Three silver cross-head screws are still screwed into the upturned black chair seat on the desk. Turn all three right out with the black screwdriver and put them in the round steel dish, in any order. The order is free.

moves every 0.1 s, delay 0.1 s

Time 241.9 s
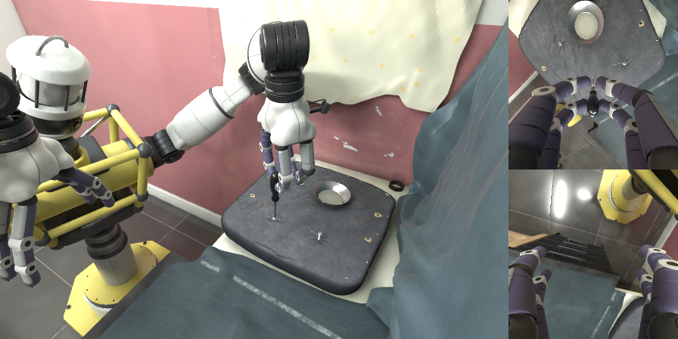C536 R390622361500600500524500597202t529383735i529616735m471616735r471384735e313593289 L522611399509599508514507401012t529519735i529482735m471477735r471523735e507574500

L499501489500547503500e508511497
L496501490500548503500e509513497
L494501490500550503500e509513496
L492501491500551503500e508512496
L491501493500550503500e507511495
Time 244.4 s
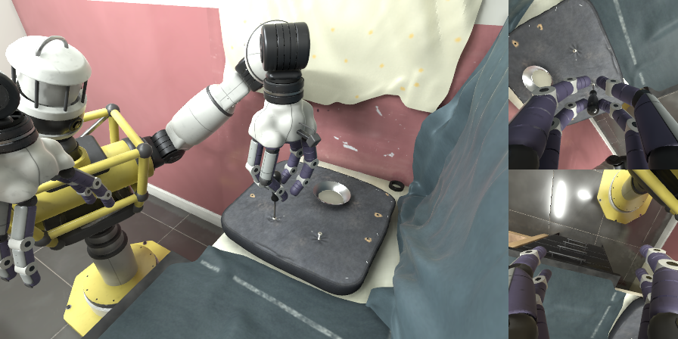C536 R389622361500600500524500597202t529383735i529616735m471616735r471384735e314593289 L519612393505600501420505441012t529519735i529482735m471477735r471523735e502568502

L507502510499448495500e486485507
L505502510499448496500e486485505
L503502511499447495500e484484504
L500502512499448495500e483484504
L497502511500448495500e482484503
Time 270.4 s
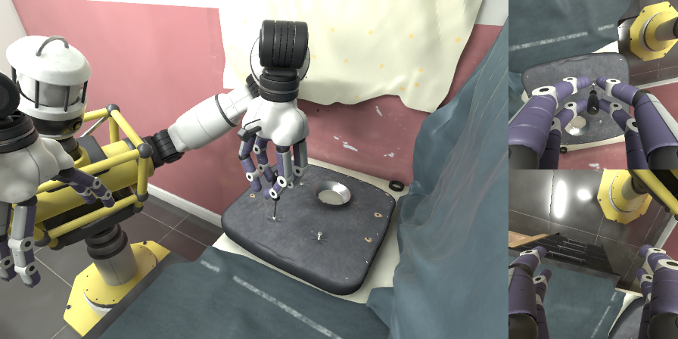C536 R389621361500600500524500597202t529383735i529616735m471616735r471384735e314593289 L510611393495600501436496577012t529519735i529482735m471477735r471523735e511580498

L502504497500482499500
L506504495500463498500
L509504494499452498500e493490506
L511504495499448497500e491487508
L512504497498447497500e491487509
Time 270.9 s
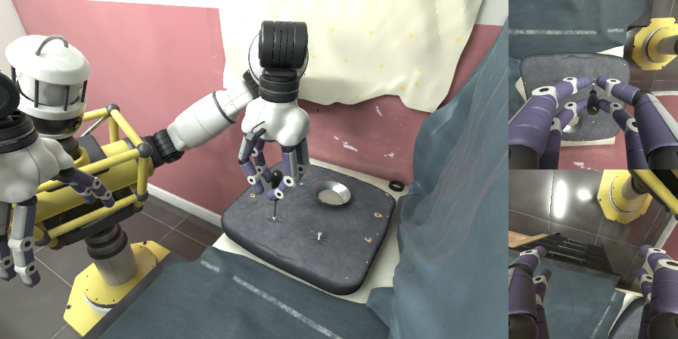C536 R389622361500600500524500597202t529383735i529616735m471616735r471384735e314593289 L512612392498600500411498546012t529519735i529482735m471477735r471523735e508576499

L513504499498447496500e491487509
L513503502498448496500e491488509
L512503503498448496500e490488509
L511503506498447496500e489487509
L510503508498447496500e488486509
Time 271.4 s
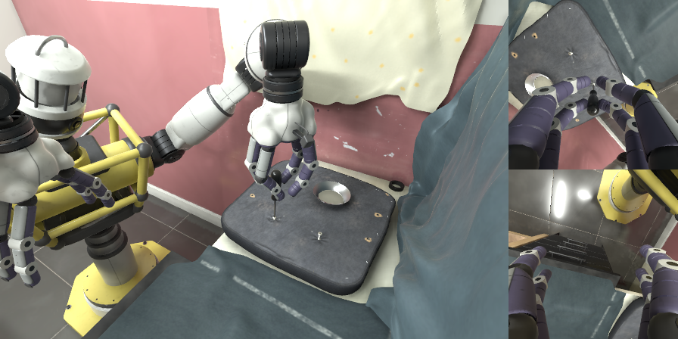C536 R389622361500600500524500597202t529383735i529616735m471616735r471384735e314593289 L519611392505600501412505452012t529519735i529482735m471477735r471523735e502568501

L508503509498447495500e487485508
L506503510499449495500e486485507
L503503511499448495500e485485505
L502503512499448495500e484485505
L500503512499447495500e483484503
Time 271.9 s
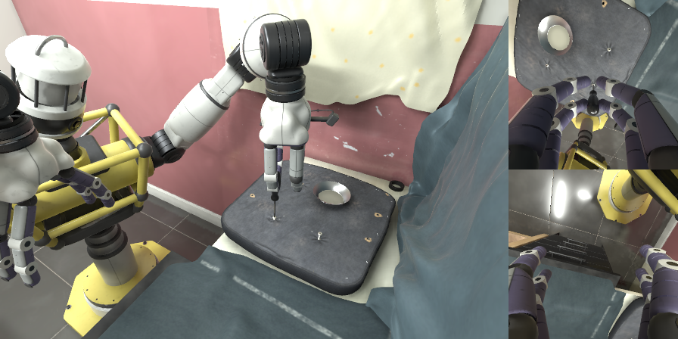C536 R389622361500600500524500597202t529383735i529616735m471616735r471384735e314593289 L522611397508599506491507401012t529519735i529482735m471477735r471523735e494560504

L497503511500449495500e482484501
L495503510500448495500e480483500
L493503508500448496500e479483499
L491503507500447496500e478483497
L490504505501448496500e478484495
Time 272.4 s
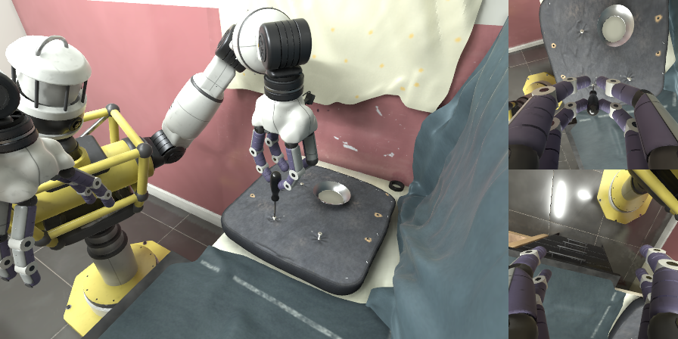C536 R389622361500600500524500597202t529383735i529616735m471616735r471384735e314593289 L519611404505599513583503445012t529519735i529482735m471477735r471523735e482550504

L490503504501447496500
L490504501501450496500e486491495
L490504499501452496500e495497497
L491504497501452497500e500500498
L491504495500453497500e501501498
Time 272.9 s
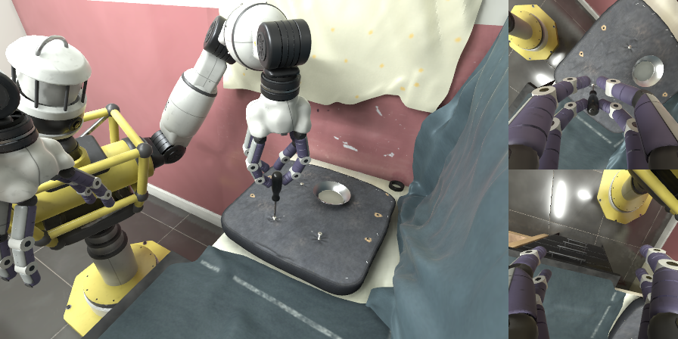C536 R389622361500600500524500597202t529383735i529616735m471616735r471384735e314593289 L513611404499599513593496536012t529519735i529482735m471477735r471523735e476545503

L492504494500453497500e502502498
L493504492501451498500e502502498
L495504492500452498500e503502498
L497504492500459498500e511507501
L498504494500469499500e519512502
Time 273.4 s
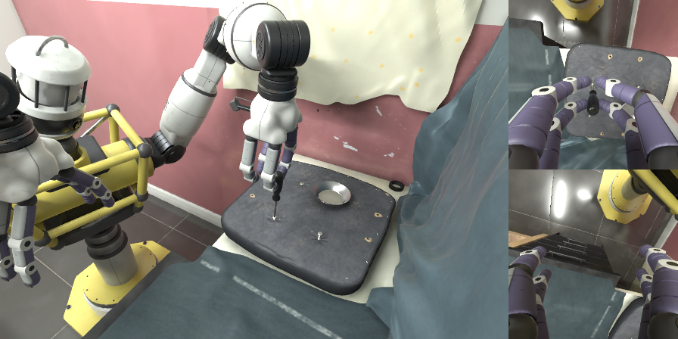C536 R389621361500600500524500597202t529383735i529616735m471616735r471384735e314593289 L509611401495599509539493592012t529519735i529482735m471477735r471523735e475545503

L500504496500481500500e516511501
L500504499500493501500e509506500
hold
hold
L500504500501499501500
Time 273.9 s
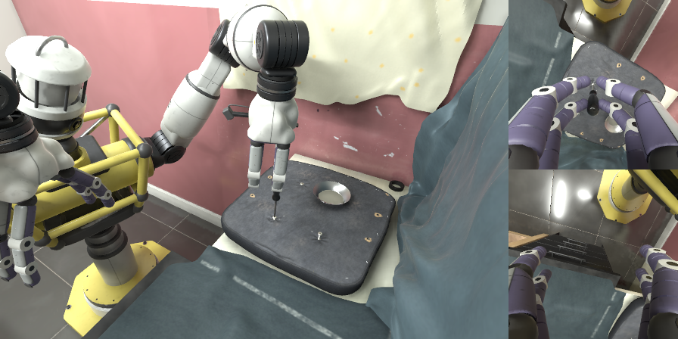C536 R389621361500600500524500597202t529383735i529616735m471616735r471384735e314593289 L509611399494600507510494599012t529519735i529482735m471477735r471523735e480548504

L500504500501500501500
L501502502501510502500e519515500
L502500505501522502500e536528500
L505500508501535503500e534528499
L505499509501545504500
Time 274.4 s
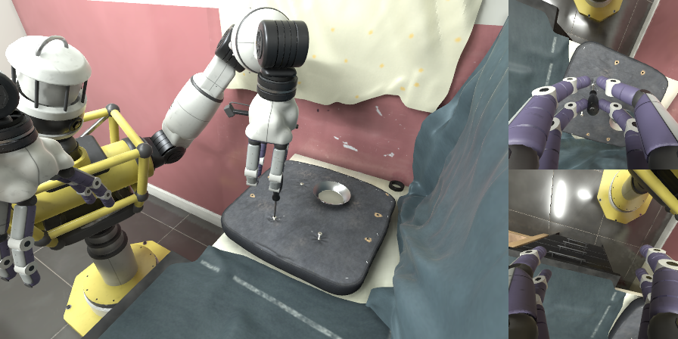C536 R390622361500600500524500597202t529383735i529616735m471616735r471384735e313593289 L509611400494599508527493596012t529519735i529482735m471477735r471523735e487554504

L506499509502550504500
L509501508502549504500
L510501505502548503500e514514494
L510500504502546503500
L509500502502545502500e507508495
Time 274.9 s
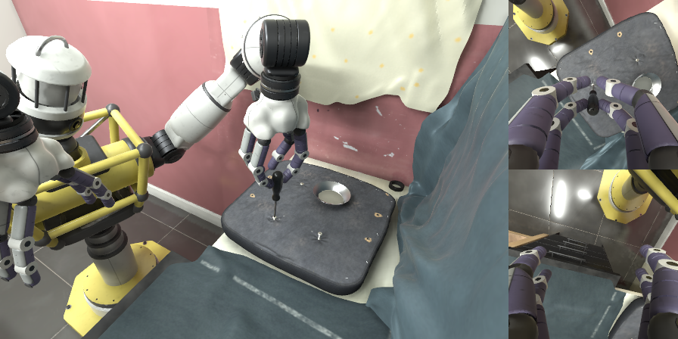C536 R390622361500600500524500597202t529383735i529616735m471616735r471384735e313593289 L513610404498599513592497538012t529519735i529482735m471477735r471523735e498564504

L511501500501544502500e503504497
L510500498501544502500e502502497
L510501497501545502500e504504497
L509501495501546502500e505506497
L508501493501545502500e506507497
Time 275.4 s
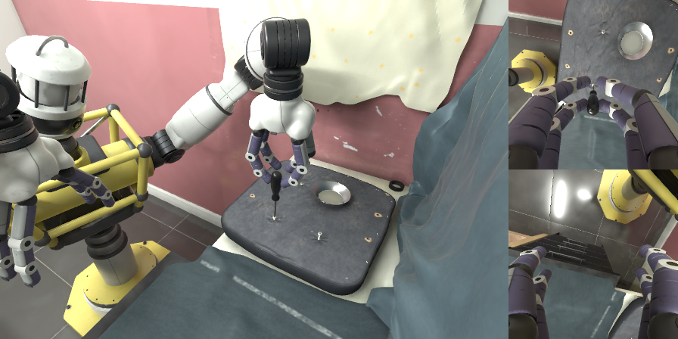C536 R389621361500600500524500597202t529383735i529616735m471616735r471384735e314593289 L519610404505599513585503447012t529519735i529482735m471477735r471523735e502569502

L507500491501548502500e507509497
L506501491500549502500e509511497
L504501490500549503500e509512498
L502501489500548503500e509512497
L500501489500548502500e508511496
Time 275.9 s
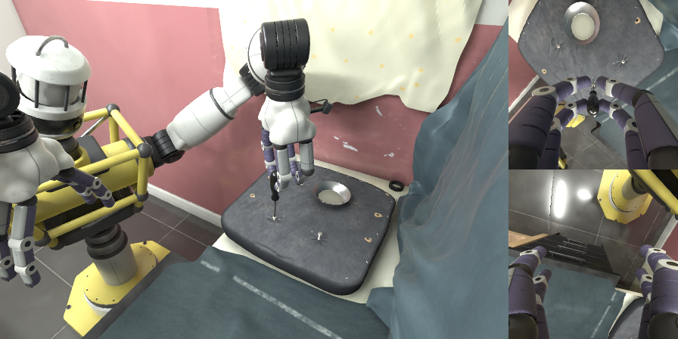C536 R390622361500600500524500597202t529383735i529616735m471616735r471384735e314593289 L523610399509599508508507401012t529519735i529482735m471477735r471523735e507575500

L498502490500548502500e508511496
L496501490500548503500e508512496
L493501491500547503500e508511495
L492501492500549503500e507510495
L491501494501549503500e505508496
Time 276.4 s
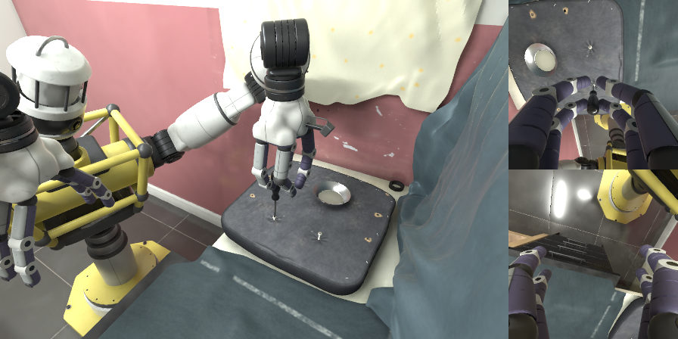C536 R390621361500600500524500597202t529383735i529616735m471616735r471384735e314593289 L521611393507600501432506427012t529519735i529482735m471477735r471523735e511580498

L490501496501548503500e504506497
L490501497500548504500e502503499
L489500499500549504500e501501500
L489500501500548503500e499498501
L490500504501547503500e498497502
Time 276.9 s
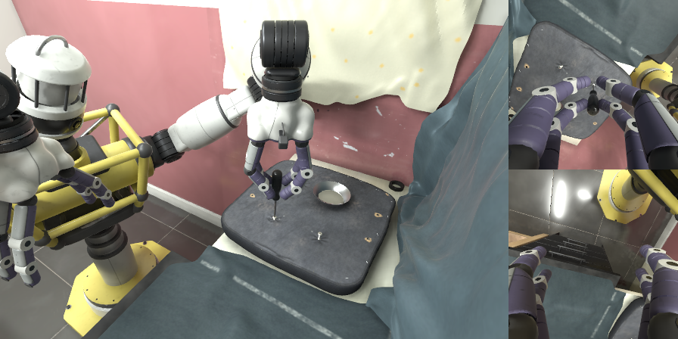C536 R390622361500600500524500597202t529383735i529616735m471616735r471384735e314593289 L514611391500600499402500521012t529519735i529482735m471477735r471523735e512582497

L491500506501546503500e497495502
L493501505501540504500e496494503
L494501505500531503500e496493503
L499502501500509501500e497495504
L502504498500485499500
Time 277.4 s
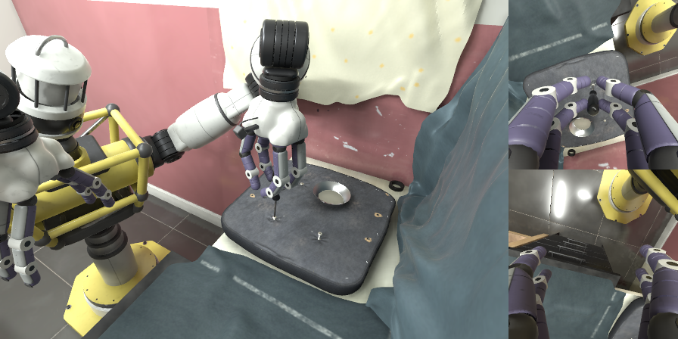C536 R389622361500600500524500597202t529383735i529616735m471616735r471384735e314593289 L510611394495600502439496579012t529519735i529482735m471477735r471523735e511580498

L506504495500465498500
L509504494499453497500e493489506
L511504495499448497500e490487508
L511504496498447497500e491487508
L513504499498447497500e491488509
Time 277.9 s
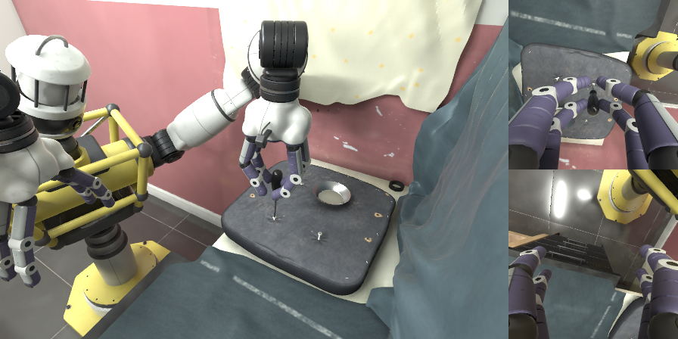C536 R389622361500600500524500597202t529383735i529616735m471616735r471384735e314593289 L513611392499600500404499529012t529519735i529482735m471477735r471523735e507574500

L513503502498447496500e491488509
L512503503498449496500e491488509
L511503505498448496500e489486509
L509503508498448496500e488486509
L508503509498447495500e487486508
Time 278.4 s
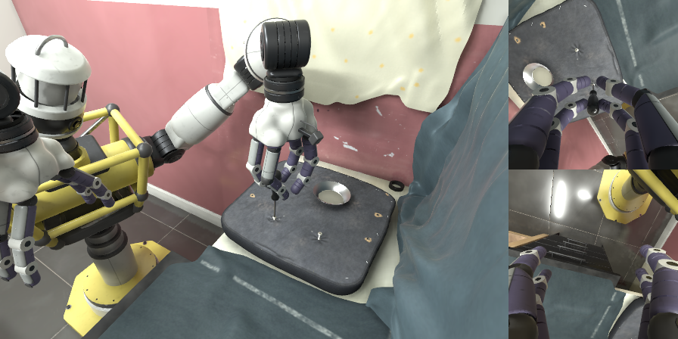C536 R389622361500600500524500597202t529383735i529616735m471616735r471384735e314593289 L520611393506600502429506430012t529519735i529482735m471477735r471523735e499565502

L507503510499448495500e486486506
L504503511499448495500e485485505
L502503512499448495500e484484505
L500503512499448495500e483484504
L497503511500447495500e482484502
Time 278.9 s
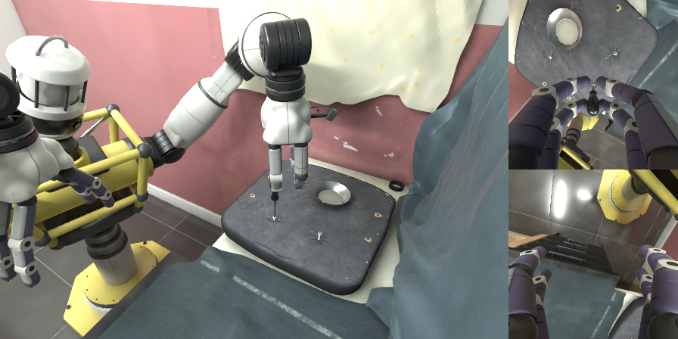C536 R389622361500600500524500597202t529383735i529616735m471616735r471384735e314593289 L522611399508599507509507401012t529519735i529482735m471477735r471523735e493559504

L495503510500449496500e481484500
L493503509500448496500e479483498
L492503508500447495500e478483497
L491503505501448496500e478484495
L489504503501448496500
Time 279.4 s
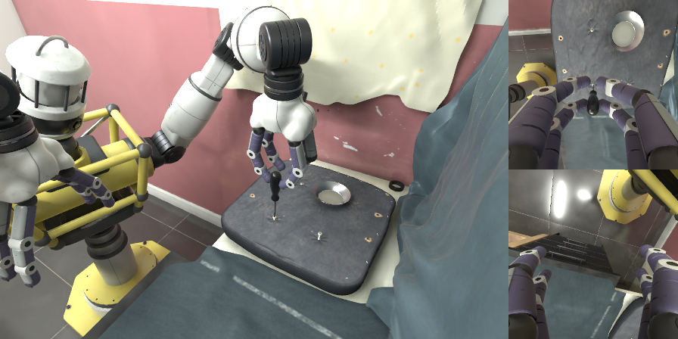C536 R389622361500600500524500597202t529383735i529616735m471616735r471384735e314593289 L518610404504599513592502461012t529519735i529482735m471477735r471523735e480548504

L490504501501449496500e486490495
L490504499501452496500e495497498
L491504498501454497500e500501498
L491504496500454497500e501501498
L493504494500454498500e501501498
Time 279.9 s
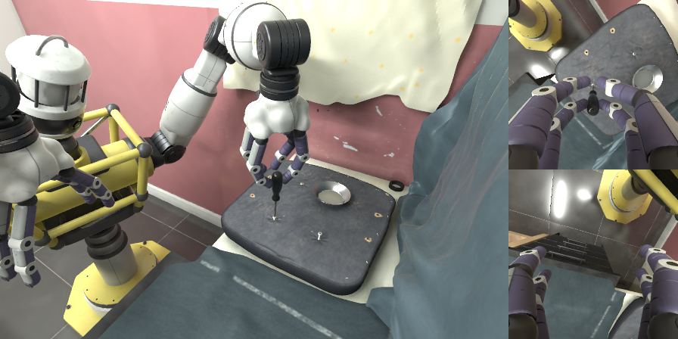C536 R389622361500600500524500597202t529383735i529616735m471616735r471384735e314593289 L512610404498599513587496549012t529519735i529482735m471477735r471523735e475545503

L493504493500452498500e502501497
L495504492501453498500e503502498
L496504492501458498500e510506500
L498504493500467499500e518512502
L500504495500479500500e517512502
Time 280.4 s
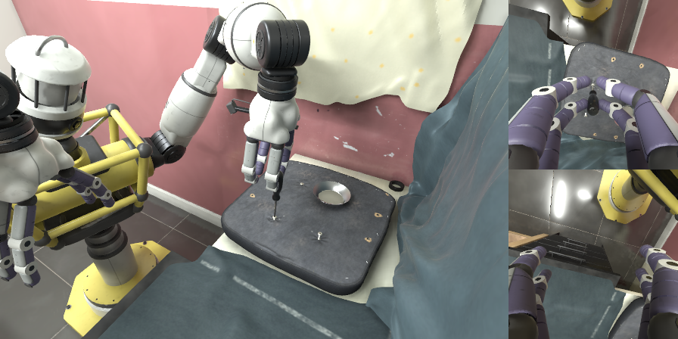C536 R389621361500600500524500597202t529383735i529616735m471616735r471384735e313593289 L509611399494599508522493597012t529519735i529482735m471477735r471523735e478547503

L500504498500491501500e510507501
Le505503500
hold
L501504500
L501503502501508501500e516512500
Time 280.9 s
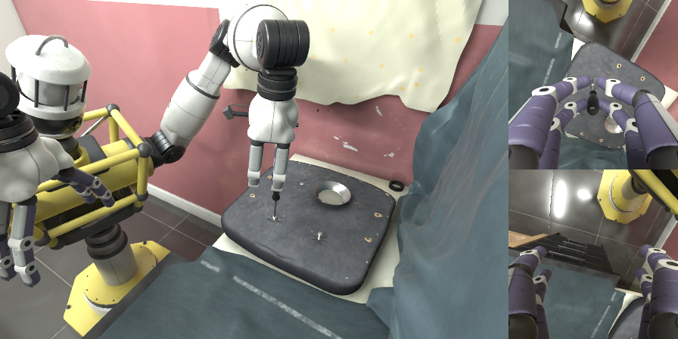C536 R389621361500600500524500597202t529383735i529616735m471616735r471384735e314593289 L509611399494600507510494599012t529519735i529482735m471477735r471523735e480548504

L501501504501519502500e533526500
L504500507501532503500e535529499
L506499510501544504500
L506499510502550504500
L508500508502550504500
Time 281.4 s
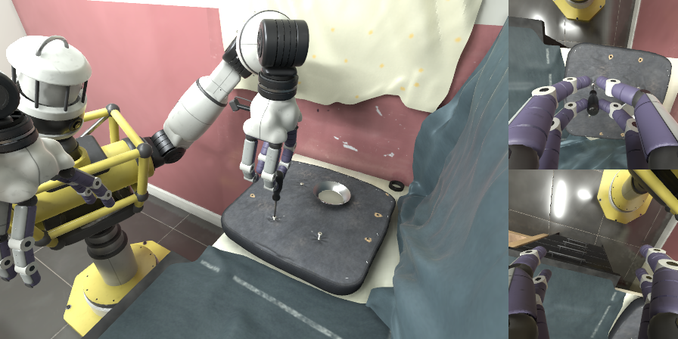C536 R389622361500600500524500597202t529383735i529616735m471616735r471384735e314593289 L510610402495599510553494584012t529519735i529482735m471477735r471523735e493558505

L509501505502548503500e513514494
L510501504502547503500e512513494
L510500503502546503500e509510495
L511501501502545502500e504505496
L510500499501544502500e502502498
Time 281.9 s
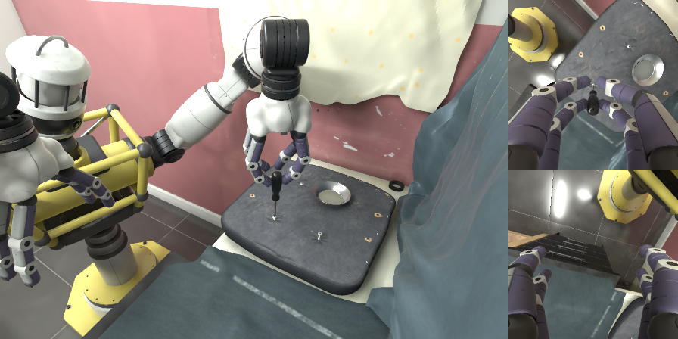C536 R389621361500600500524500597202t529383735i529616735m471616735r471384735e313593289 L515610405500599514600499508012t529519735i529482735m471477735r471523735e500566503

L510500497501545502500e503503498
L510501495501545502500e504505498
L508501493501547502500e506507497
L507501492501547502500e507509497
L506501491500547502500e508510497
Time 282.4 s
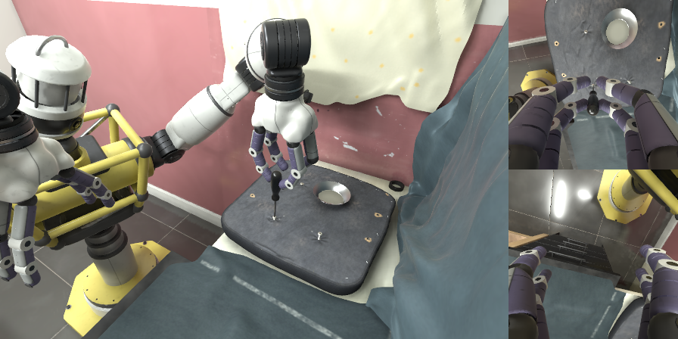C536 R390622361500600500524500597202t529383735i529616735m471616735r471384735e314593289 L521610402507599512563505422012t529519735i529482735m471477735r471523735e504570501

L504501490500548503500e509512498
L502501489500548503500e509512497
L501501489500549502500e509512497
L498501489500549502500e509512496
L496501490500549503500e508511496
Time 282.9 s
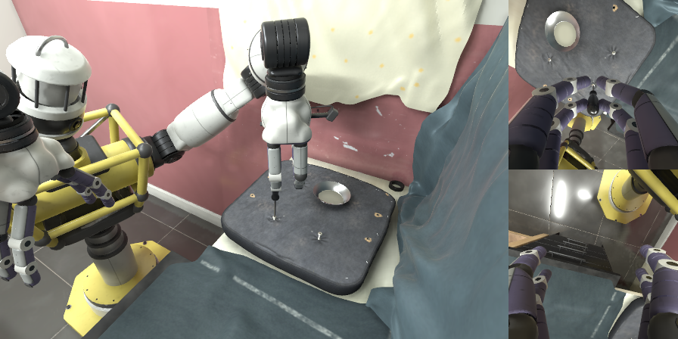C536 R389621361500600500524500597202t529383735i529616735m471616735r471384735e314593289 L522611396509599505475507403012t529519735i529482735m471477735r471523735e509577499

L494501491501549503500e507511496
L493501492500549503500e507510495
L491501493500548503500e506509496
L490501495500547503500e504506497
L489501497501549503500e503505497
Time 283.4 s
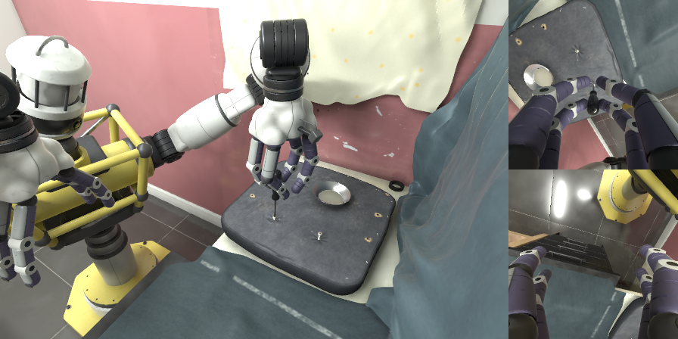C536 R390622361500600500524500597202t529383735i529616735m471616735r471384735e314593289 L518611392505600499407504462012t529519735i529482735m471477735r471523735e512582497

L490501500501549504500e501502499
L490500501501548504500e499499501
L490500503500548504500e498496502
L490500504500546503500e497495503
L492500506500541503500e497494503
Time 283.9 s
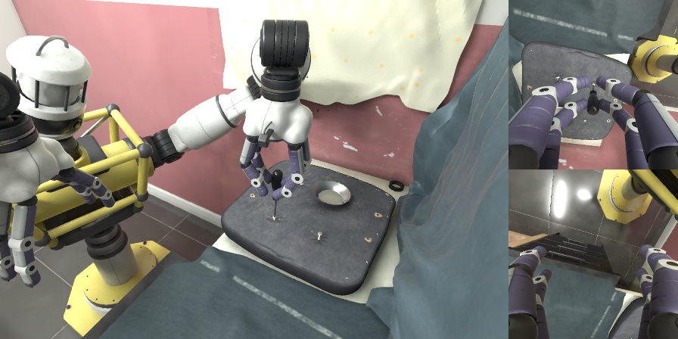C536 R390622361500600500524500597202t529383735i529616735m471616735r471384735e314593289 L513611392498600499410498544012t529519735i529482735m471477735r471523735e512582497

L494501505501534503500e497495503
L498502503501514501500e497495503
L502504498500489499500
L505505495500469499500e495493505
L508504494499456498500e492488506
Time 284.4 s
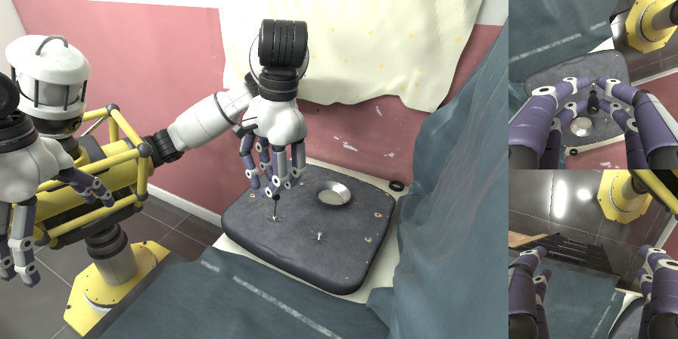C536 R389622361500600500524500597202t529383735i529616735m471616735r471384735e314593289 L510611393496600501434496575012t529519735i529482735m471477735r471523735e510579498

L510504494499449497500e492489507
L512504497498447497500e492488508
L513504499498447497500e492488509
L513504501498447496500e491488509
L512504503498449496500e491488509
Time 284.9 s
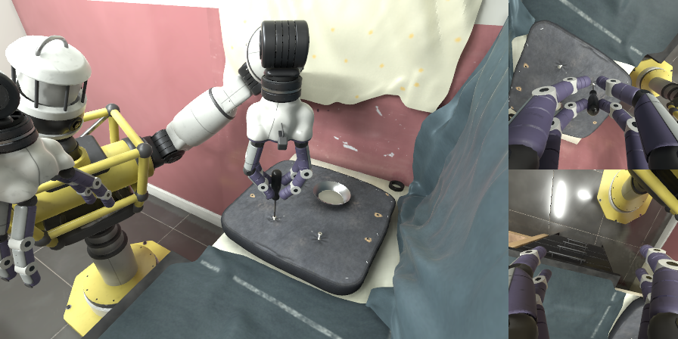C536 R389621361500600500524500597202t529383735i529616735m471616735r471384735e314593289 L517611391502600500401502484012t529519735i529482735m471477735r471523735e503570501

L511503505498449496500e490488509
L510503507498448496500e489487508
L508503509498448495500e487486508
L507503510499448495500e486485507
L505503511499449495500e486485506
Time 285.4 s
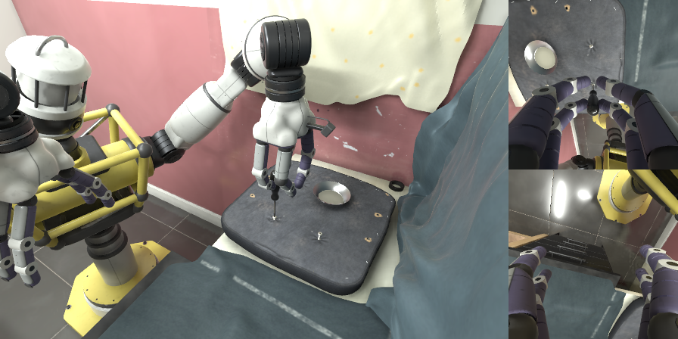C536 R389622361500600500524500597202t529383735i529616735m471616735r471384735e314593289 L521611395507600503450507414012t529519735i529482735m471477735r471523735e498564503

L503503512499447495500e484484505
L500503512499447495500e483484504
L497503511500449496500e482484502
L496503510500448495500e481484500
L494503509500447495500e479484499
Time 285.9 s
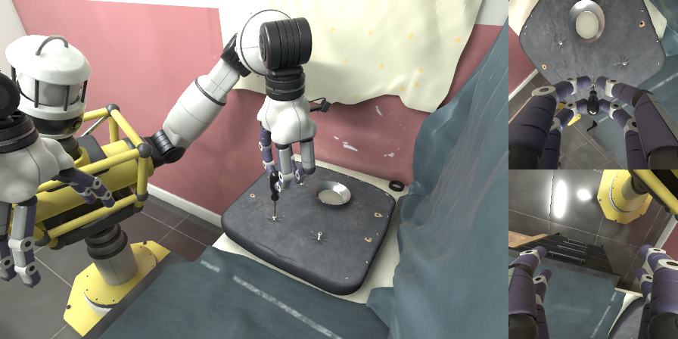C536 R389622361500600500524500597202t529383735i529616735m471616735r471384735e314593289 L521610402507599510551505414012t529519735i529482735m471477735r471523735e487554504

L492504508500447496500e478483497
L491504506501448496500e477483496
L490504504501448496500
L489504501501449496500e484490495
L490504500501452496500e493496497
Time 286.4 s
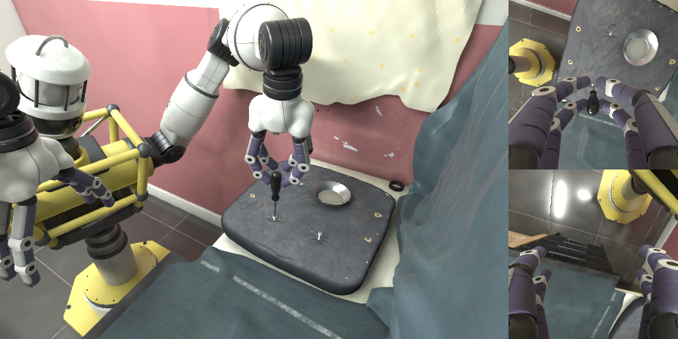C536 R389621361500600500524500597202t529383735i529616735m471616735r471384735e314593289 L516610405502599514599500485012t529519735i529482735m471477735r471523735e478547503

L491504498501454497500e499499498
L491504496501453497500e501501498
L492504495501453497500e502502498
L493505493500454498500e502502498
L495505492500455498500e502501498
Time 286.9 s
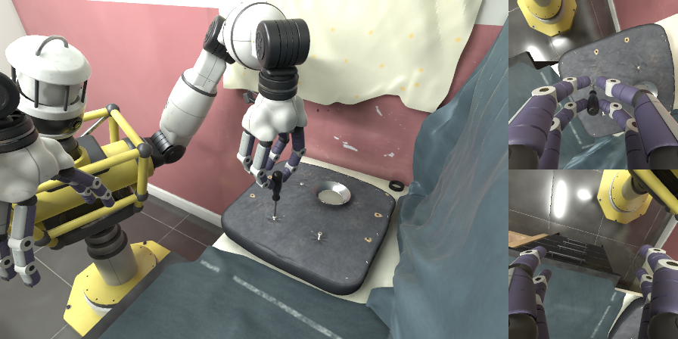C536 R389622361500600500524500597202t529383735i529616735m471616735r471384735e314593289 L510610402496599512568494573012t529519735i529482735m471477735r471523735e475545503

L496504492500457498500e506504499
L497505493500464499500e515510501
L499504495500474500500e519513502
L501504497500487501500e513509501
L500504499e507505500
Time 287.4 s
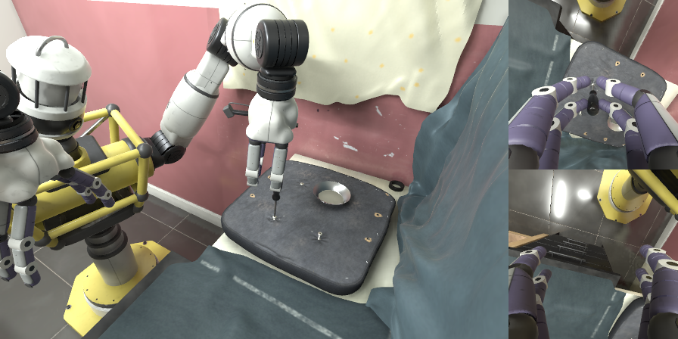C536 R390622361500600500524500597202t529383735i529616735m471616735r471384735e314593289 L509611399494600507513493599012t529519735i529482735m471477735r471523735e479548504

L500504500501499501500e504502499
Le503502499
hold
L501503501500504501500e509507500
L501501503501514502500e525520501
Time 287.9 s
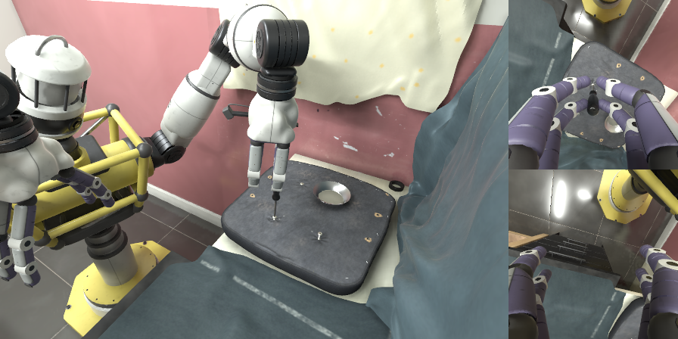C536 R389622361500600500524500597202t529383735i529616735m471616735r471384735e314593289 L509611399494600507510493599012t529519735i529482735m471477735r471523735e480549504

L502500506501527503500e535528499
L505500509501539504500e530525498
L506500510501548504500
L508500509502551504500
L509500507502549503500
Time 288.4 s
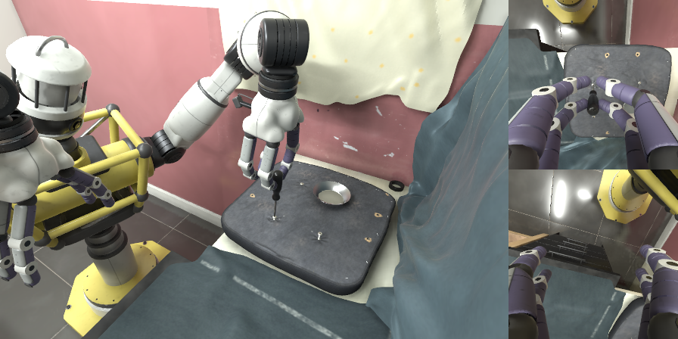C536 R389621361500600500524500597202t529383735i529616735m471616735r471384735e313593289 L510610402495599511564495577012t529519735i529482735m471477735r471523735e494560505

L510500504502546503500e510510495
L509500503502541502500e503503495
L508500501502538502500e504505496
L510501499501540502500e506507496
L511501498501544502500e505506497
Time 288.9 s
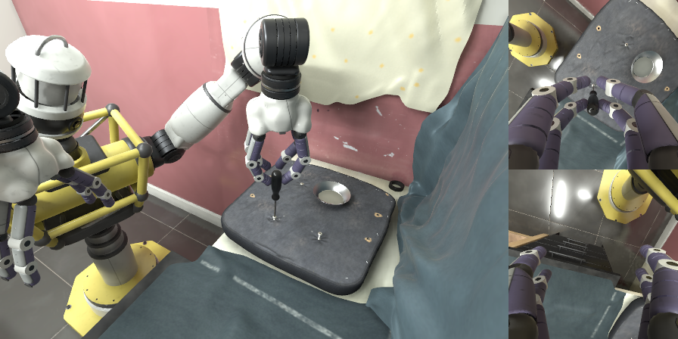C536 R390622361500600500524500597202t529383735i529616735m471616735r471384735e314593289 L516610405501599515600499496012t529519735i529482735m471477735r471523735e500566503

L510500497501547502500e505506498
L509501495501547502500e506507498
L508501493501546502500e507508498
L507501492500547502500e508509497
L506501490500549503500e508511497
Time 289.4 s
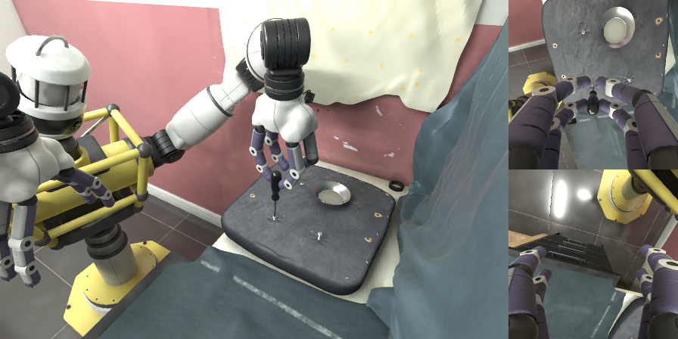C536 R390622361500600500524500597202t529383735i529616735m471616735r471384735e314593289 L521610403507599512566505425012t529519735i529482735m471477735r471523735e503570502

L504501490500549503500e508510496
L501501489500548502500
L499501489500549502500
L498502490500548502500
L496502490501548503500e507511496
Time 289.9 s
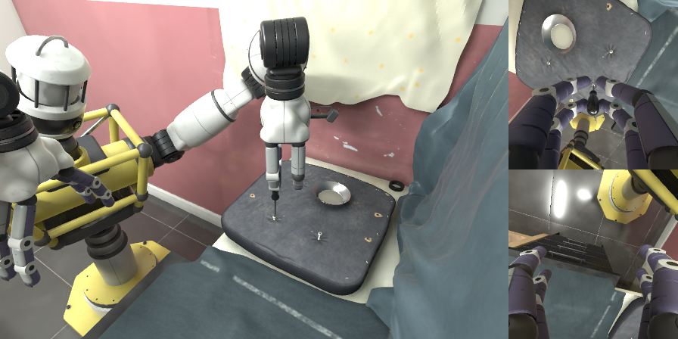C536 R389621361500600500524500597202t529383735i529616735m471616735r471384735e314593289 L522610396509599505478507403012t529519735i529482735m471477735r471523735e508576499

L493501491501549503500e506510496
L492501492500548503500e506509496
L492501494500547503500e505507498
L490501496500548504500e503504498
L489501498501548503500e502503499
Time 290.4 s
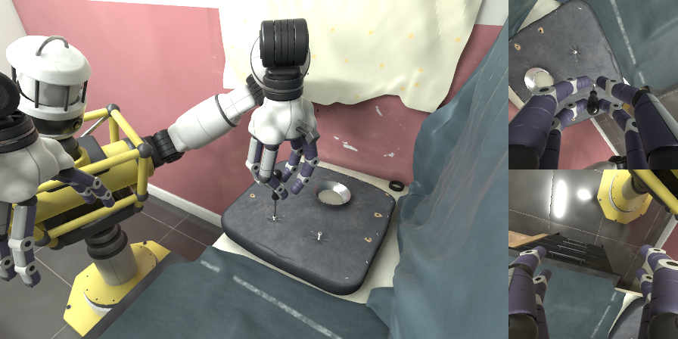C536 R390622361500600500524500597202t529383735i529616735m471616735r471384735e314593289 L519611392505600499409504459012t529519735i529482735m471477736r471523735e512582497

L489501500500549503500e501501499
L489500501500548504500e499499501
L490500504501547504500e498497502
L492500505501545503500e497495503
L493501505500539503500e497495504
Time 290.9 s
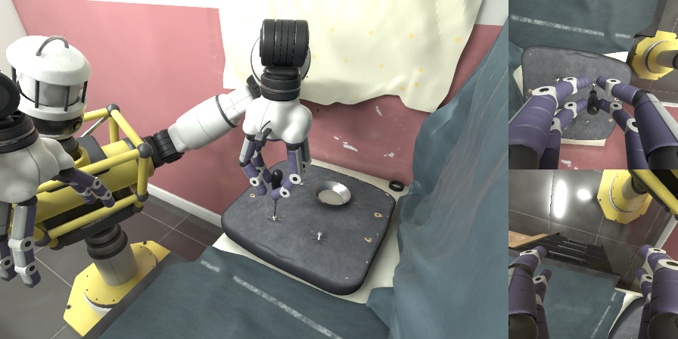C536 R390622361500600500524500597202t529383735i529616735m471616735r471384735e314593289 L512611392497600500413498549012t529519735i529482735m471477735r471523735e512582497

L495502505500529502500e497495504
L499503501500507501500e497495503
L502504497500483499500
L507505495500464498500e495492505
L509504494499452498500e493489506
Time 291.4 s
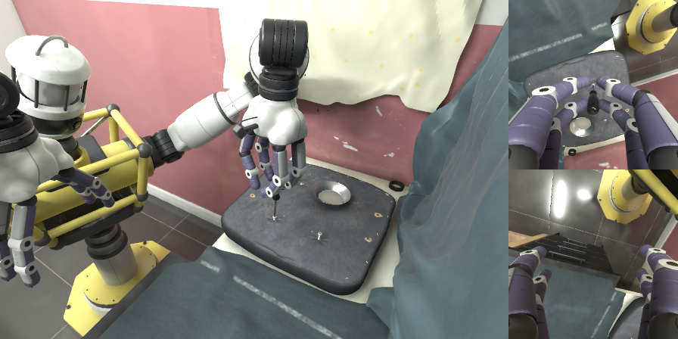C536 R389622361500600500524500597202t529383735i529616735m471616735r471384735e314593289 L511611393496600501427497568012t529519735i529482735m471477735r471523735e509577499

L511504495499447497500e492489508
L512504497498447497500e491487508
L513504499498447496500e491488510
L513504502498447496500e491488510
L512504504498448496500e490487509
